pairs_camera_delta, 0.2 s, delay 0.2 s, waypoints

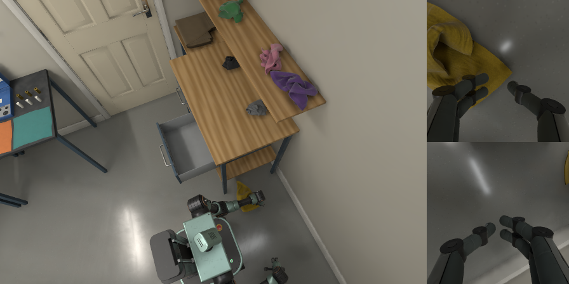R 418 834 1672, 10 19 98, -4 -98 20, 5, tips 0 -12 145, 12 11 146, -12 10 146. L 362 513 2042, 6 44 90, 91 35 -23, 28, tips 0 23 146, 12 -22 147, -12 -22 147. Base. Camera 2148, -6 -44 -90

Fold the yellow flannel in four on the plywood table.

R: position x=+1 y=+0 z=+0 rotation rx=+0.2 ry=-0.1 rz=-0.1 grip=-1 thumb thumb_x=+0 thumb_y=+0 thumb_z=+0 index index_x=+0 index_y=+0 index_z=+0 middle middle_x=+0 middle_y=-1 middle_z=+0 | L: position x=+0 y=+2 z=+4 rotation rx=-0.3 ry=-1.7 rz=-3.3 grip=+1 thumb thumb_x=+0 thumb_y=+0 thumb_z=+0 index index_x=+0 index_y=+0 index_z=+0 middle middle_x=+0 middle_y=+0 middle_z=+0 | base forward=+0 left=-1 turn_left=+0.0
